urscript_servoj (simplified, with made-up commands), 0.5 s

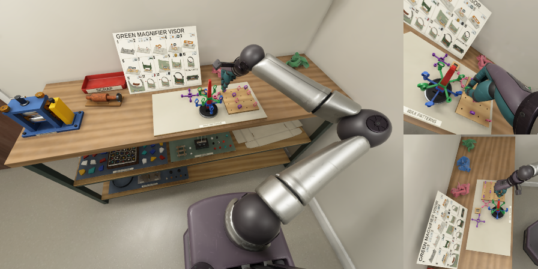R joints 63 68 101 98 -86 62 39, 600 -35 159, 3 10 -99, 100 8 4, 0, tips 15 39 124, 17 49 125, 6 44 67, -10 40 59, -21 40 54. Torso joints 627. Base. Camera 14 143 642, 57 -8 -82, -13 -99 0
servoj([1.1069, 1.1916, 1.7705, 1.7021, -1.4965, 1.0907, 0.6760])
rq_move(255)
set_thumb([0.015, 0.039, 0.124])
set_index([0.017, 0.049, 0.125])
set_middle([0.006, 0.044, 0.067])
set_ring([-0.010, 0.040, 0.059])
set_little([-0.021, 0.040, 0.054])
set_torso([0.627])
set_base([0.000, 0.000, 0.0000])

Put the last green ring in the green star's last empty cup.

servoj([1.1594, 1.1565, 1.8075, 1.8529, -1.5141, 1.0862, 0.8040])
set_thumb([0.016, 0.049, 0.121])
set_index([0.018, 0.041, 0.122])
set_middle([0.006, 0.045, 0.063])
set_ring([-0.011, 0.041, 0.056])
set_little([-0.021, 0.041, 0.052])
